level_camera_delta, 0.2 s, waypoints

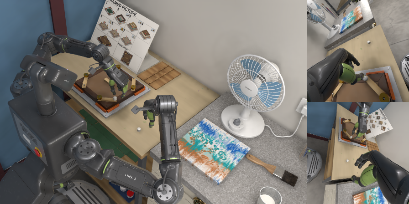R 65 994 902, 0 100 0, -27 0 96, 31, tips 15 24 124, 23 70 125, 6 70 125, -10 41 66, -21 39 59. L -80 1091 1151, -1 100 -1, -90 0 43, 15, tips 15 -26 124, 15 -67 126, 6 -43 74, -10 -40 66, -21 -39 60. Base. Camera 1191, 6 70 71, 100 -8 0

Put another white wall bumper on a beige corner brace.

R500500500500500500500t500500500i501500500m499500500r500500500l499500499 L531504461501485499501i500500500m500500500r500500499l500500500 B500500500
